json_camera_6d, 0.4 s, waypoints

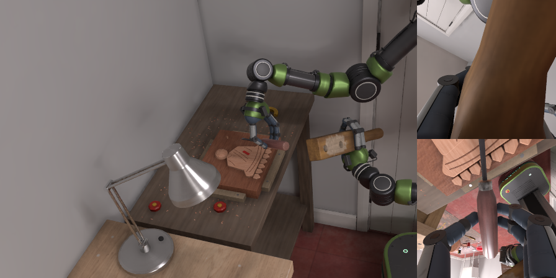R 197 10 1731, 38 87 33, 74 -50 46, 22, tips 0 -18 144, 12 21 146, -12 21 146. L 424 -52 1626, -22 -97 12, -51 22 83, 0, tips 0 0 142, 12 -2 144, -12 -8 142. Base. Camera 1275, -16 -76 -63
{"right": {"position": [0.197, 0.010, 1.731], "rotation": [-0.562, -0.071, 0.824, 0.737, -0.496, 0.460], "gripper": 0.022, "thumb": [0.000, -0.018, 0.144], "index": [0.012, 0.021, 0.146], "middle": [-0.012, 0.021, 0.146]}, "left": {"position": [0.424, -0.052, 1.626], "rotation": [0.831, -0.121, 0.543, -0.512, 0.216, 0.831], "gripper": 0.000, "thumb": [0.000, 0.000, 0.142], "index": [0.012, -0.002, 0.144], "middle": [-0.012, -0.008, 0.142]}, "base": [0.000, 0.000, 0.000]}

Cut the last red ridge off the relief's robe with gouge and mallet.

{"right": {"position": [0.212, 0.039, 1.713], "rotation": [-0.470, 0.110, 0.876, 0.732, -0.506, 0.456], "gripper": 0.007, "thumb": [0.000, 0.007, 0.132], "index": [0.012, 0.000, 0.138], "middle": [-0.012, 0.000, 0.139]}, "left": {"position": [0.425, -0.054, 1.626], "rotation": [0.831, -0.108, 0.546, -0.515, 0.225, 0.827], "gripper": 0.000, "thumb": [0.000, -0.017, 0.129], "index": [0.012, 0.016, 0.134], "middle": [-0.012, -0.003, 0.141]}, "base": [0.000, 0.000, 0.000]}
